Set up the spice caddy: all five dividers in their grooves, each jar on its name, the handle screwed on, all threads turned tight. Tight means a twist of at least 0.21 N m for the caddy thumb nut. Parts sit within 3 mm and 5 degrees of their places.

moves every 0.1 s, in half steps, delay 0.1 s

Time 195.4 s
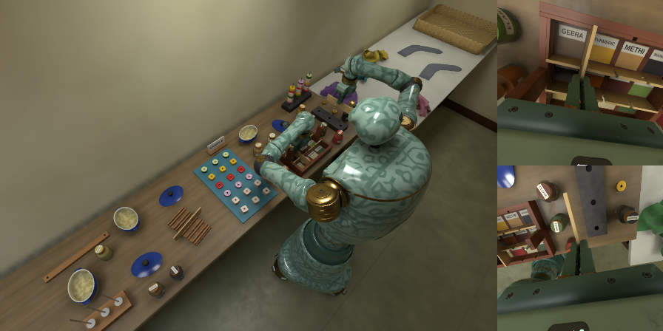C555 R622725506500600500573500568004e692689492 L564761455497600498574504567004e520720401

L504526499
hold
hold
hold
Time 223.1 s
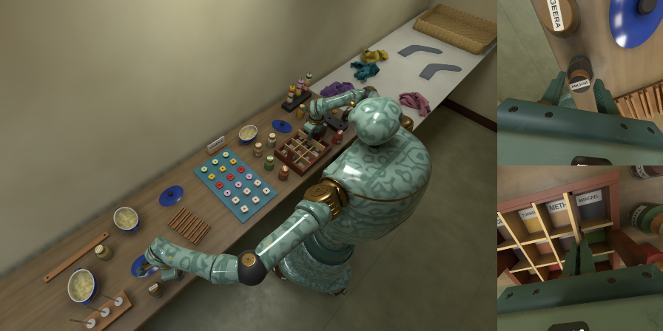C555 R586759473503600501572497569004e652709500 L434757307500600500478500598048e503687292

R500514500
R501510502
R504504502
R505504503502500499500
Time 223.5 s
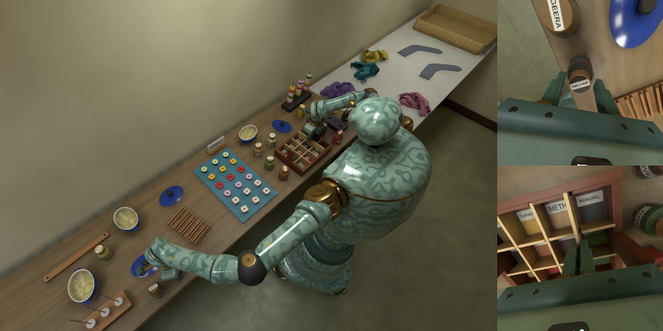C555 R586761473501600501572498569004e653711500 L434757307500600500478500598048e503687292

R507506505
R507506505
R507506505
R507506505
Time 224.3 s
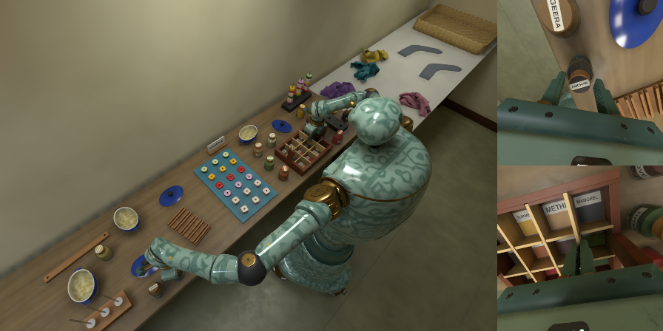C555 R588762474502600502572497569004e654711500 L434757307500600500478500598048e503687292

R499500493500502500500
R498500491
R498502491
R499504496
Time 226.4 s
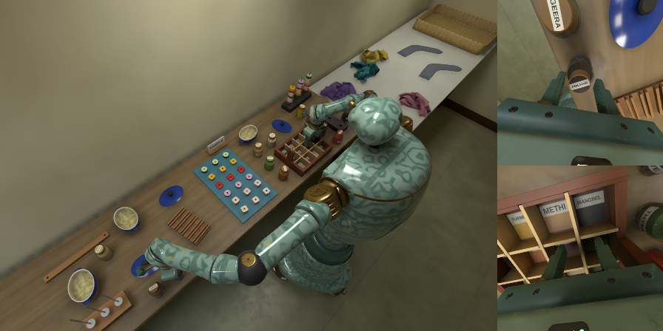C555 R587763473502600502573497569048e653712499 L434757307500600500478500598048e503687292

R502408499
R497398500
R481400495498506501500
R461412490498514501500
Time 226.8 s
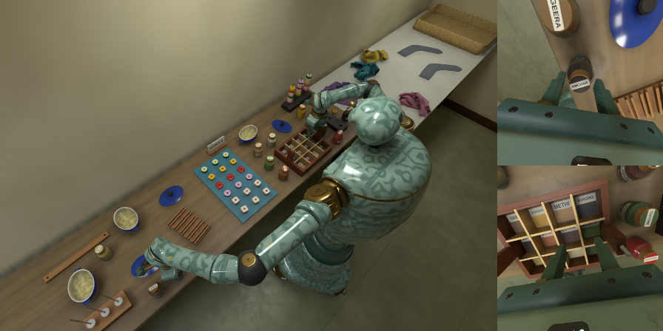C555 R586745473502600502573497568048e652701502 L434757307500600500478500598048e503687292

R432448485500524500500
R408486481500534500500
R399508478498538501500
R397514477500538503500
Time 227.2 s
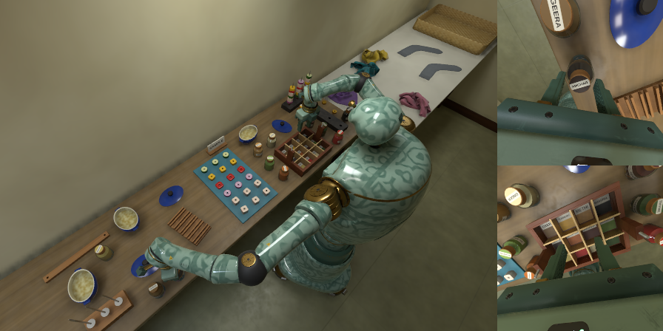C555 R567736469502600501587498549048e631690500 L434757307500600500478500598048e503687292

R399514475500538503500e410508467
R397516477500536503500e412510460
R397516477500536503500e414508453
R399516478500538503500
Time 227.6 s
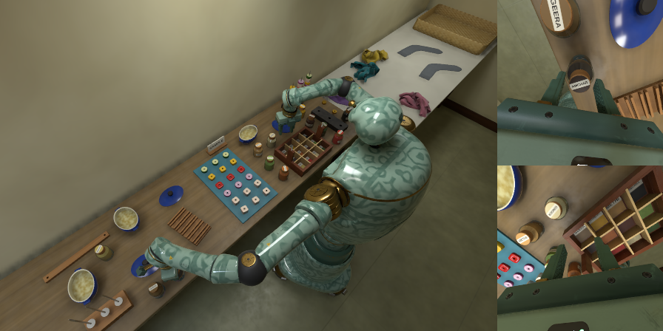C555 R548739464502600501597498526048e616690494 L434757307500600500478500598048e503687292

R399518478500538503500
R400518477500538503500
R413516480500532503500
R431512483500524503500
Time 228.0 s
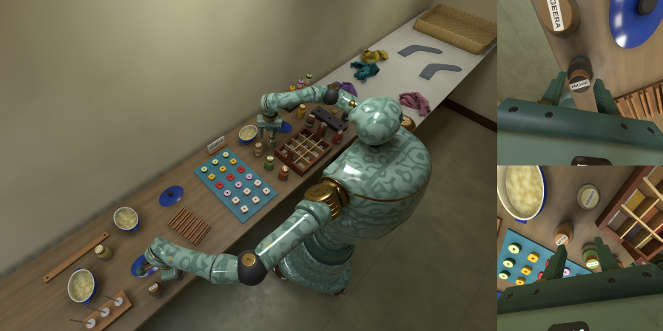C555 R524743459502600499600498495048e594691476 L434757307500600500478500598048e503687292

R461508493502514503500
R489504499
hold
hold
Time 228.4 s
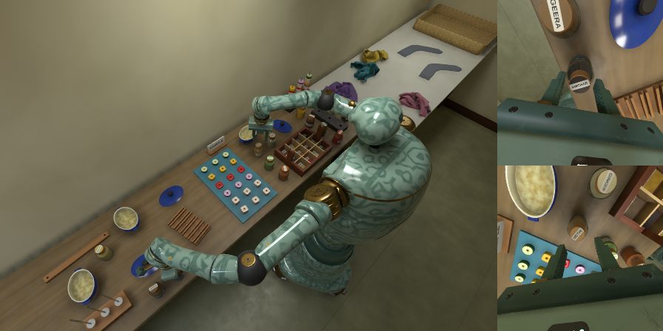C555 R519744458501600500599499489048e590691471 L434757307500600500478500598048e503687292

hold
hold
R496532501
R492562503498502501500
R494570502
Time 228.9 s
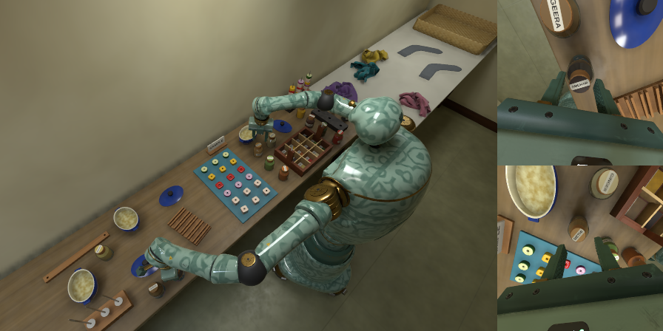C555 R518749458500600500599500489048e589695470 L434757307500600500478500598048e503687292

R498558501
R500534500
hold
R502500499
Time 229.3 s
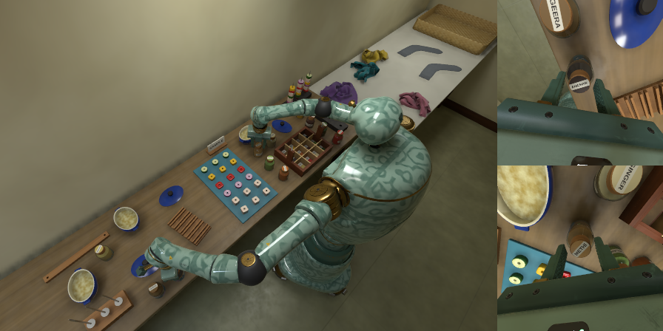C555 R517759458500600500599500488048e589700469 L434757307500600500478500598048e503687292

hold
R501500502500500500460
R501498502500500500460
R502498499500500500460
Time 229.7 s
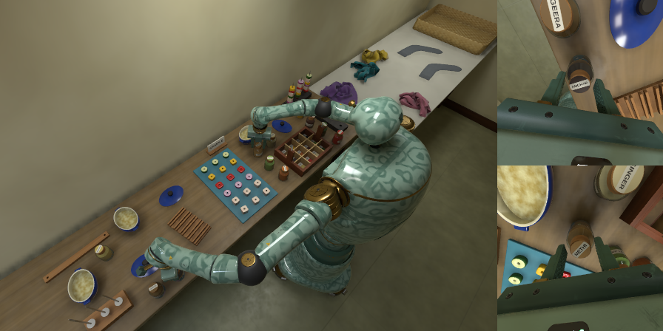C555 R517759458500600500599500488032e589700469 L434757307500600500478500598048e503687292

R502498499500500500490
R500492500500500500490
R500462500500500500490
R502428499
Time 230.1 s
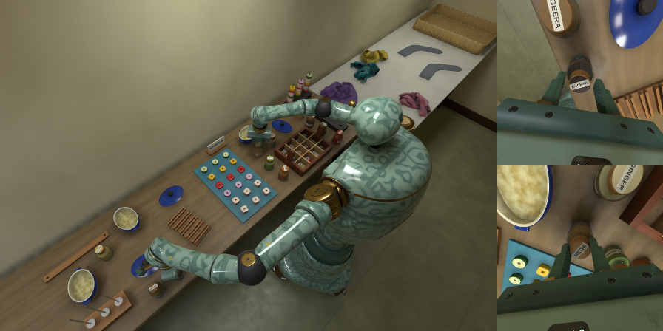C555 R517756458500600500599500488032e589699469 L434757307500600500478500598048e503687292

R502404499
R506394501
R526398507500502500500
R549414517500504500500
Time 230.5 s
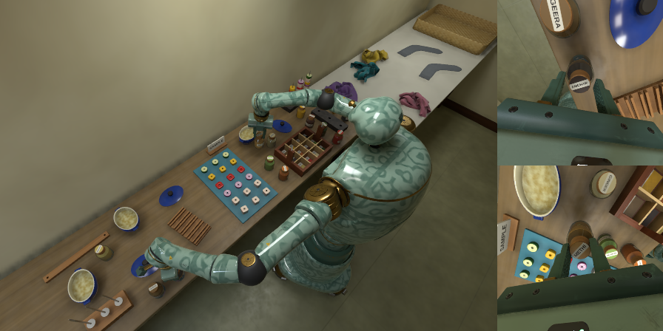C555 R518737458500600500599500488032e589690471 L434757307500600500478500598048e503687292

R577448526500506500500
R599478531499508498500
R609494534499510498500
R609498534499510498500
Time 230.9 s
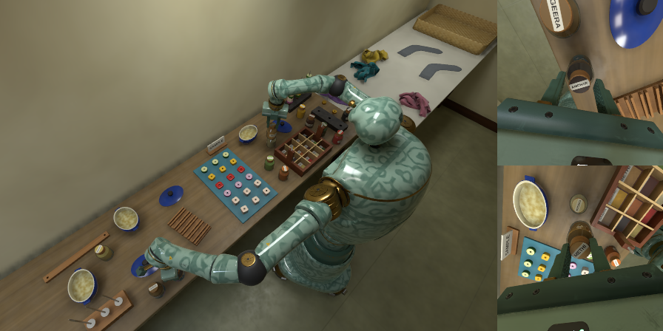C555 R539727465499600500598501482032e608681488 L434757307500600500478500598048e503687293

R607500532499508498500
R607500532500508497500
R609500534500510497500
R603504533499510498500
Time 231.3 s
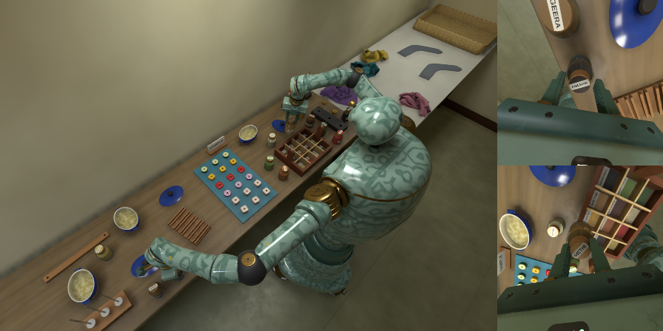C555 R562727473499600501597501476032e630680499 L434757307500600500478500598048e503687293

R580520526499508498500
R551532516
R526524507
hold
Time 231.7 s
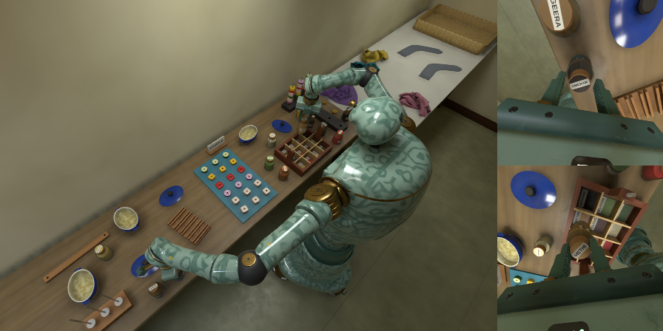C555 R574731477500600500596500472032e641683502 L434757307500600500478500598048e503687292

R502500499
hold
R500502500
R501522502
R501544502
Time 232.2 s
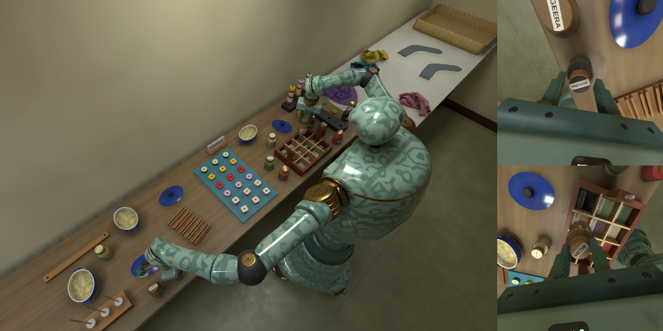C555 R574732477500600500596500472032e642684502 L434757307500600500478500598048e503687292

R501558502
R501562502
R502562499
R502558499
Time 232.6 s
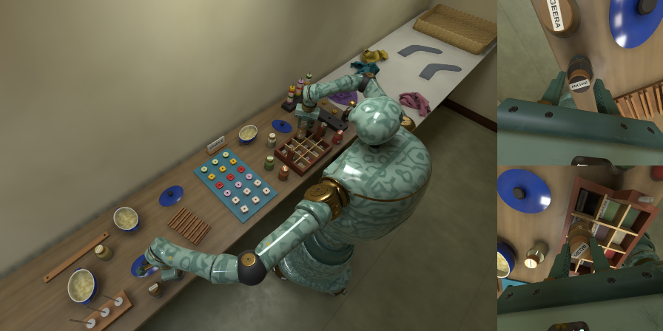C555 R574746477500600500596500472032e643694502 L434757307500600500478500598048e503687292

R502550499
R502540499
R500524500
hold
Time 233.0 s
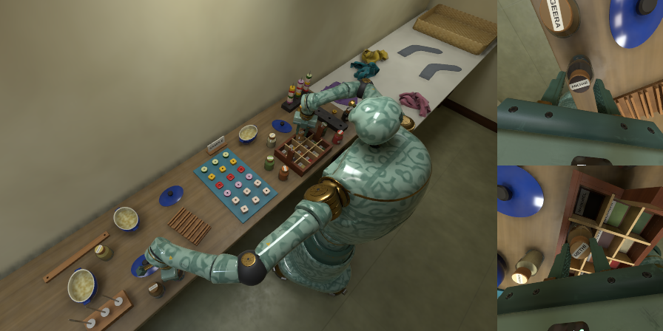C555 R574756477500600500596500472032e643699501 L434757307500600500478500598048e503687292

hold
hold
R500502500500502500516
hold
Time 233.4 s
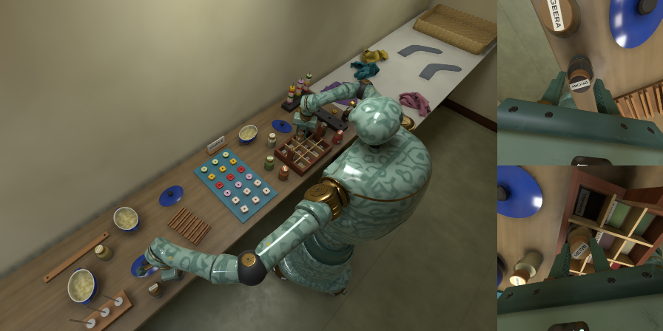C555 R574757477500600500596500472033e643700501 L434757307500600500478500598048e503687292

hold
hold
R502492499
R500464497
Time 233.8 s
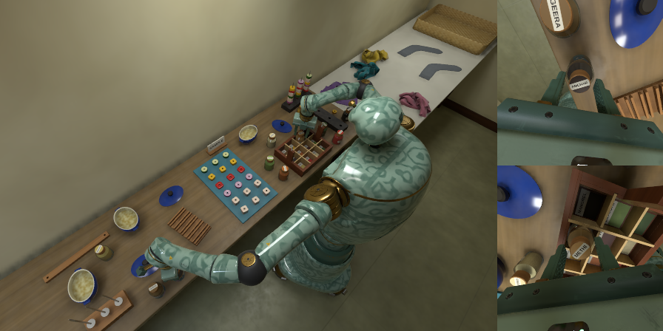C555 R574757477500600500596500471048e643700501 L434757307500600500478500598048e503687292

R495436494
R473430473
R450438450
R436450438
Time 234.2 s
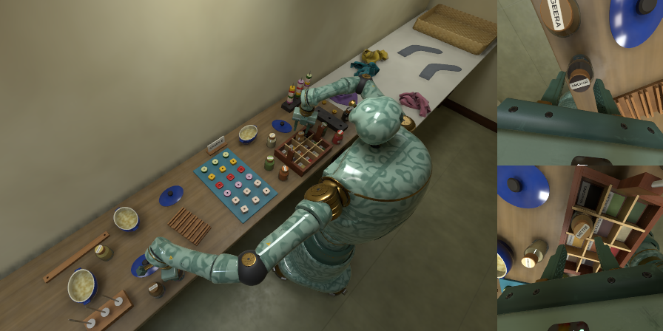C555 R570744473500600500596500472048e639692502 L434757307500600500478500598048e503687292

R431462432
R430468431
R428472429
R428480429
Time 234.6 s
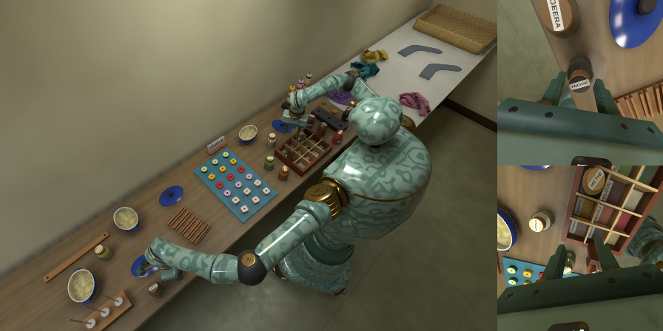C555 R555736458500600500596500471048e620684496 L434757307500600500478500598048e503687292

R426492429
R428512429
R433530435e428530442
R447544450
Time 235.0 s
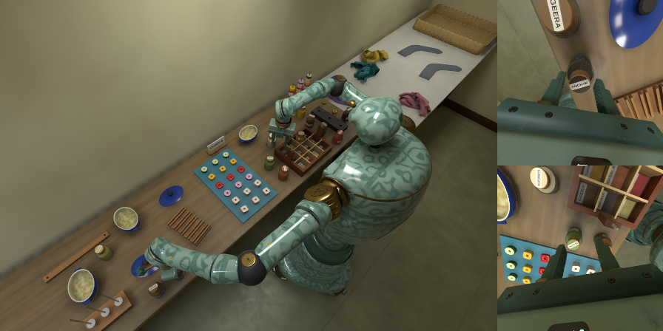C555 R539736442501600500596499471048e602681483 L434757307500600500478500598048e503687292

R464546465
R482530484
hold
hold
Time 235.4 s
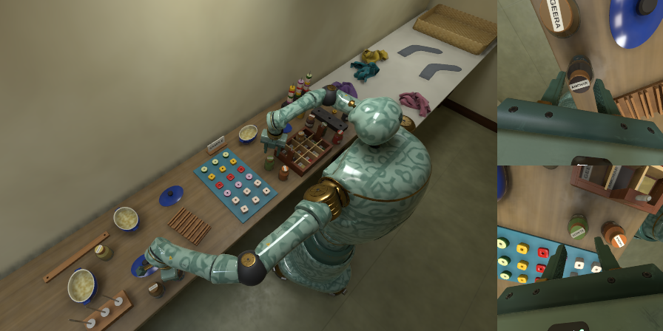C555 R532744436500600500596500471048e593688475 L434757307500600500478500598048e503687292

hold
hold
hold
R498532504
R496562508
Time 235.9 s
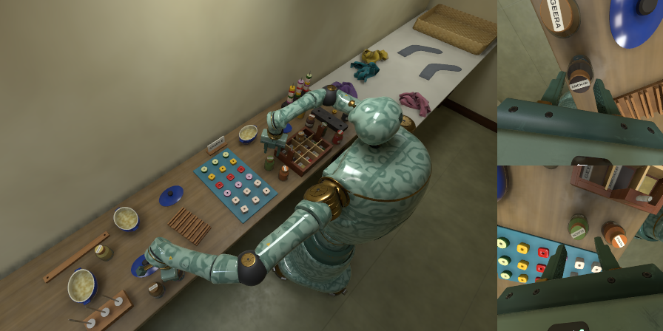C555 R532744436500600500596500471048e593689476 L434757307500600500478500598048e503687292

R498570507
R501558504500500500500
R503534500
hold
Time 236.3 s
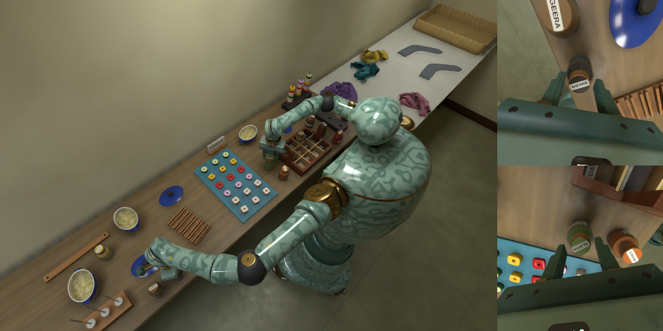C555 R531757437500600500596500472048e593698475 L434757307500600500478500598048e503687292

hold
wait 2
R500498500500500500460
R500498500500500500460
R502500499500500500460
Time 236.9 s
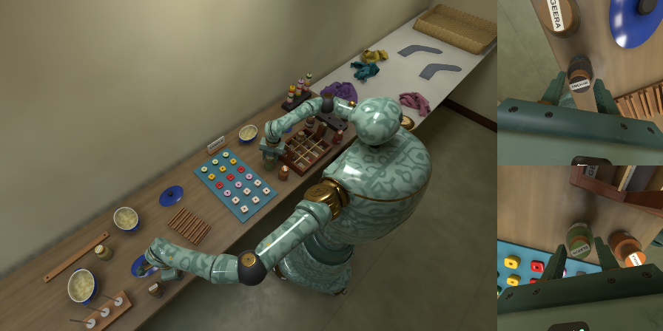C555 R531759437500600500596500471034e594699475 L434757307500600500478500598048e503687292

R502500499500500500490
R502494499500500500490
R502464499500500500490
R500428500
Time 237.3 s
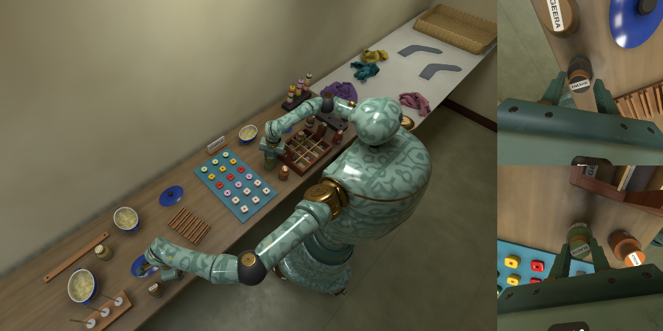C555 R532758437500600500596500471032e594699475 L434757307500600500478500598048e503687292

R500402500
R503390500
R513392507499502498500
R528396516499506498500
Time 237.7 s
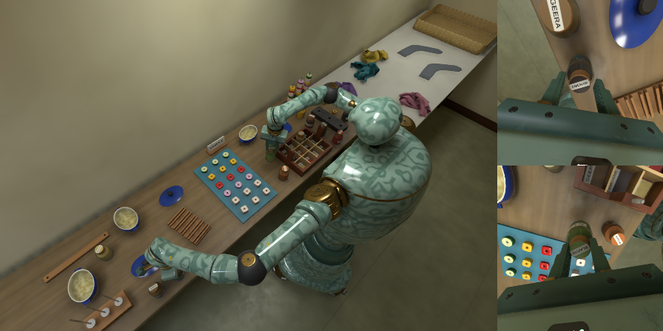C555 R532736437500600500596500471032e593685476 L434757307500600500478500598048e503687292

R551412529500512500500
R571430541500518500500
R585454553500522500500
R593474556499522498500
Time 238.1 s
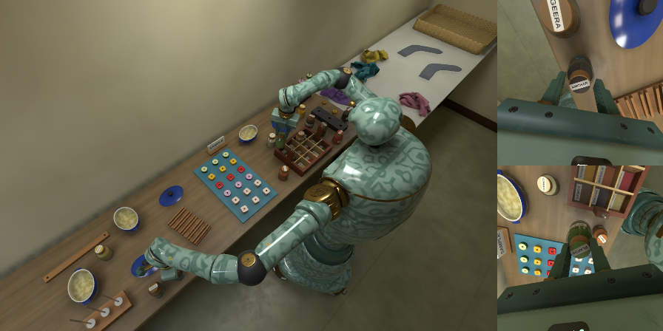C555 R546718446499600500591501459032e608668486 L434757307500600500478500598048e503687292

R596488557499524498500
R596496557500524497500
R597498558500524497500e601500540
R597500558499524498500
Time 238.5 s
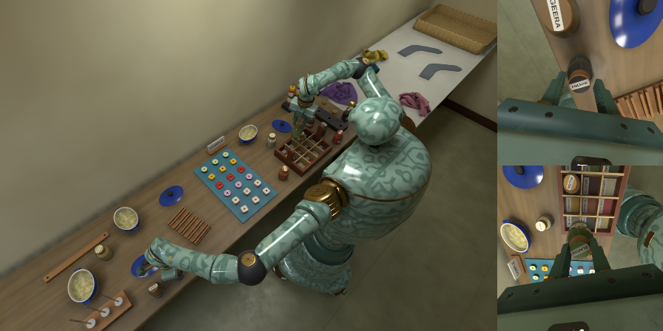C555 R567716459500600500583500444032e630666496 L434757307500600500478500598048e503687292

R597502558499524498500
R596506557502524499500
R584528548502522499500
R567554539500516497500
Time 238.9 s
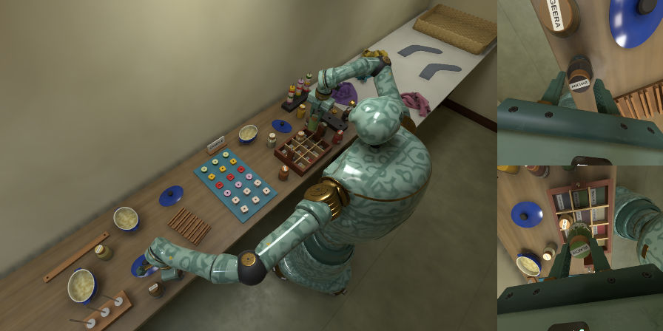C555 R585718470499600500573501432032e648668500 L434757307500600500478500598048e503687293

R539568523500510497500
R513566507
R502542499500500500500
hold
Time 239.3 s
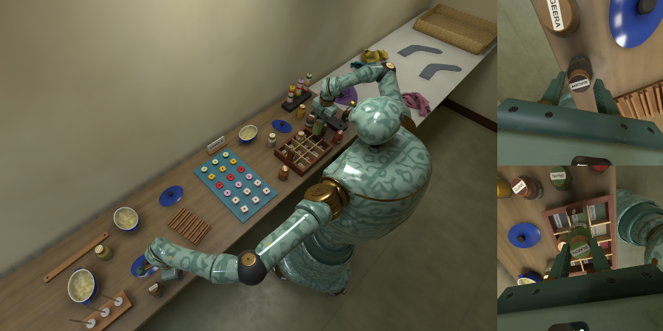C555 R592732474501600500569500428032e659678502 L434757307500600500478500598048e503687292

hold
hold
hold
hold
R510520510
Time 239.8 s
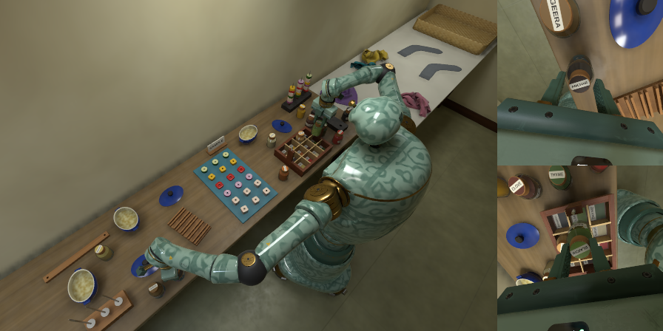C555 R592732474500600500569500428032e659678502 L434757307500600500478500598048e503687292

R518544519
R514558514
R507562505
R502560499
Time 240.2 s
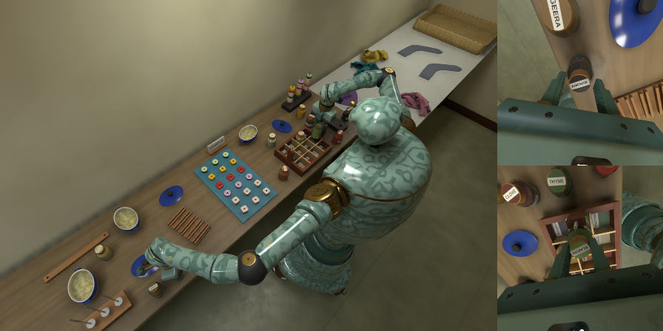C555 R594742477500600500569499428032e662683502 L434757307500600500478500598048e503687292

R502556499
R500550500
R500542500
R502524499
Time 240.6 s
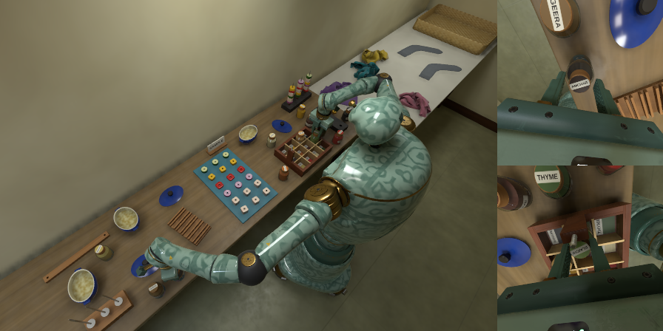C555 R594755477500600500569500428032e662691502 L434757307500600500478500598048e503687292

hold
hold
hold
R502502499500500500516 L500500500500500500460
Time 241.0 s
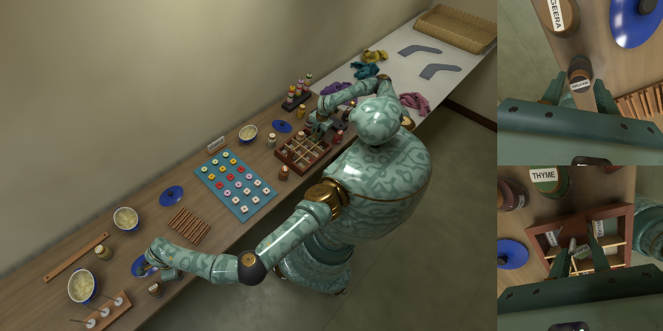C555 R594756476500600500569500428032e662693502 L434757307500600500478500598048e503687292

L502500499500500500460
L502498499500500500466
hold
R500482500 L500480500
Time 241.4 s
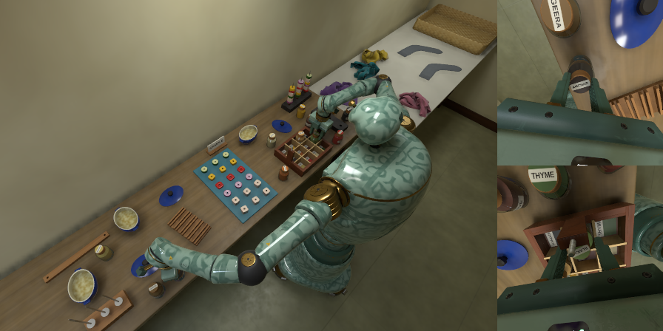C555 R594757476500600500569500428048e662693502 L434757307500600500478500598032e503687292

R500450500 L498446501
R504424502 L498416501
R508410504 L501398502
R523418520 L509396511500498500500e505496493
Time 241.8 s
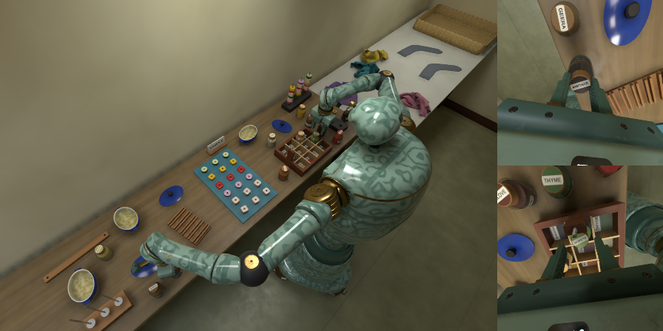C555 R595745477500600500569500428048e662688502 L434744307500600500478500598032e504685291

R547442540 L524404527500496500500
R565470556 L544428549500492500500
R575492566 L563460567499490498500
R578508566 L574482577499490498500
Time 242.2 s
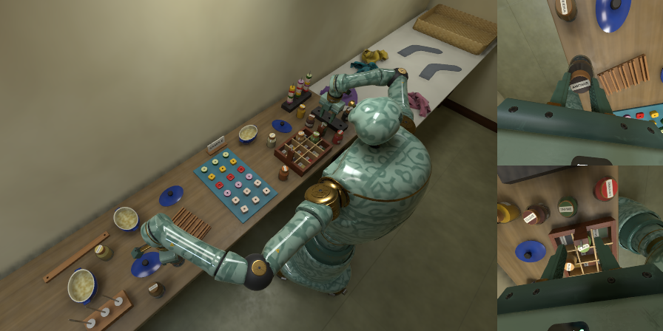C555 R605734486500600500569500428048e675682499 L441726315499600500474500597032e507683289

R577514564 L575492581502490499500
R577516564 L576494583503488498500
R575518566 L577494582502488499500
R575518566 L577494582502488499500e495502504
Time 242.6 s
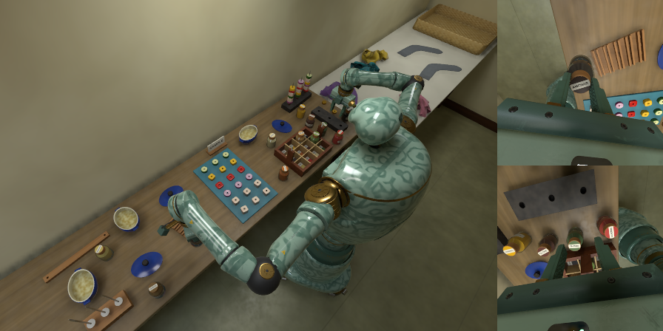C555 R622737501500600499569500428048e692686492 L457724332499600500466500594032e511679286

R577518564 L577494582502488499500
R577518564 L575494581502490499500
R575518566 L576494583500488497500
R568516561 L579494583502488496500
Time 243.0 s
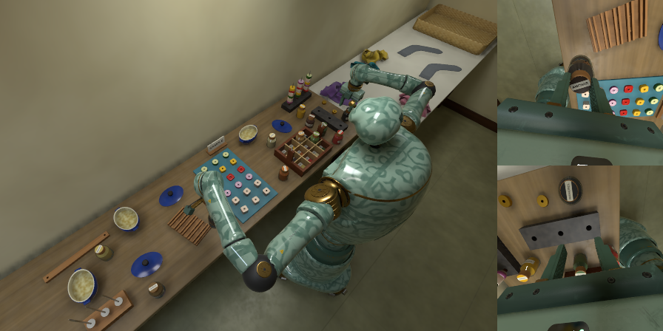C555 R641742517500600499569500428048e705688483 L475722352499600499457500590032e507681289

R557512549 L577494582503488498500
R539508533 L577492582502488499500
R517502515 L577492582500490497500
R502500503 L575494581500490497500e447538591
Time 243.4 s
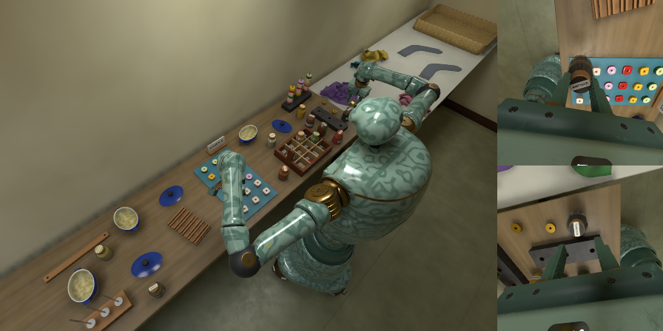C555 R649744525500600499569500428048e707689481 L489721368499600500450500587032e499688298

L575494581500488500500e454506593
L576490580500488500500e459488594
L576490580502490499500e467474597
L576492580502490499500e474464600
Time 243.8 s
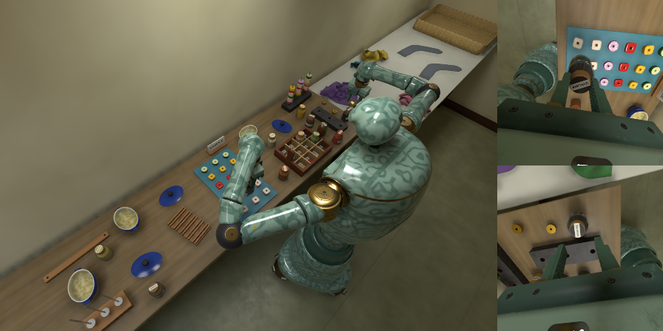C555 R649744525500600500569500428048e707689481 L508719388499600500443500582032e487690324

L575494578502488499500e483468608
L575494578502488499500
L576492580500488497500
L576492580500488497500
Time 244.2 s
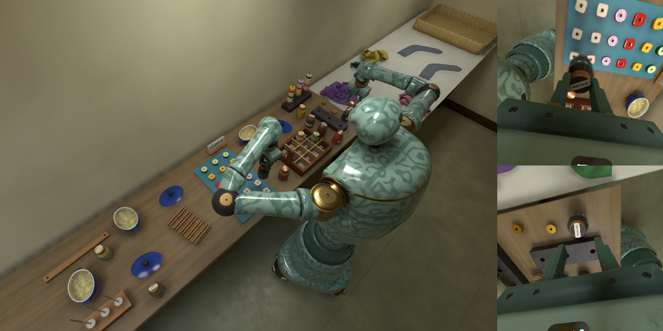C555 R649744525500600500569500428048e707689481 L523718405499600499435500576032e485683348

L576494580502488499500
L576494580502488499500e529482610
L575492581502490499500e536488607
L575494581502490499500
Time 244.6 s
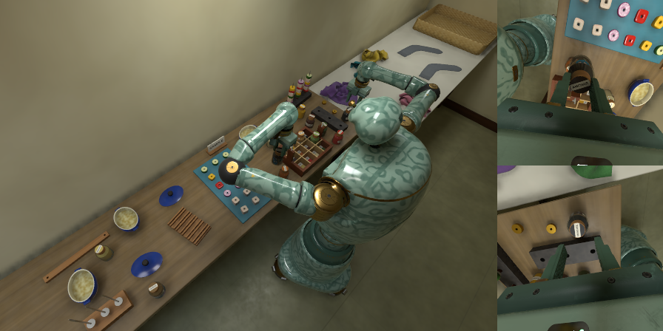C555 R649744525500600500569500428048e707689481 L540716423499600499429500571032e491678373

L576496580502488499500
L576496580503488498500
L576498580503488498500e564494584
L570516575502490499500e560516575
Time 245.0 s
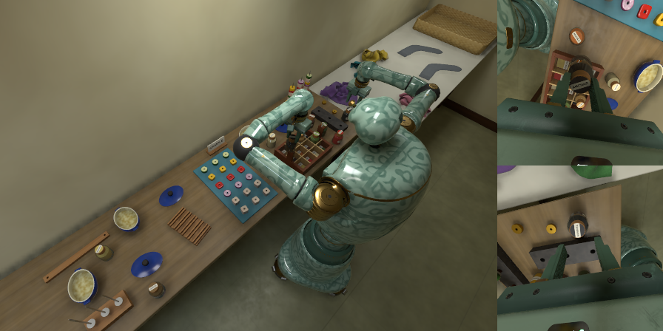C555 R649744525500600500569500428048e707689481 L554715439500600499424500565032e500675388

L558544561502492499500
L541564542502494499500
L519568518
L504554502
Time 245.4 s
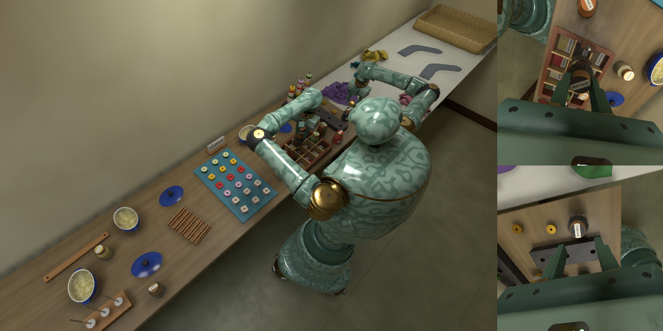C555 R649744525500600500569500428048e707689481 L565727450499600499421500561032e512683403

L500526497
L500506500
hold
hold
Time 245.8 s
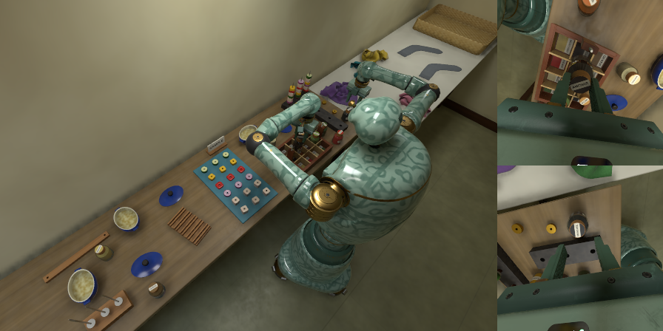C555 R649744525500600500569500428048e707689481 L565731450500600500421500561032e512686403

R506528508 L490518490
R510558515502500499500 L482538484
R507564512 L487552490502500499500e486552486
R504556505 L496560495e497558492
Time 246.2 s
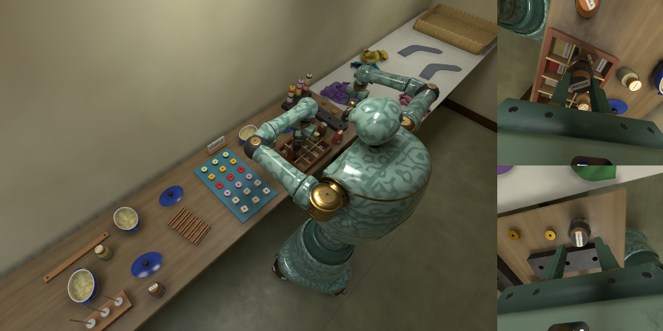C555 R650752527501600500569500428048e707689481 L562737449500600500420500561032e510689401

R503532500 L500560497e502552496
R502510499 L503556498e503546495
L502550499
L502542499
